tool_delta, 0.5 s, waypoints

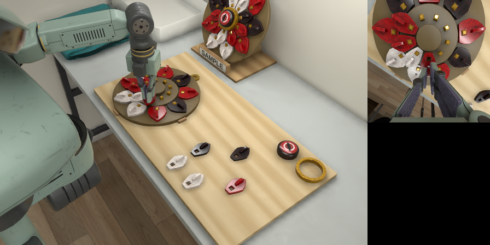R -120 706 833, 0 100 0, 96 0 -27, 6. Base. Camera 787, -1 71 71, 100 2 0

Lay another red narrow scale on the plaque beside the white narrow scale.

R500500510500500500498 B500500500
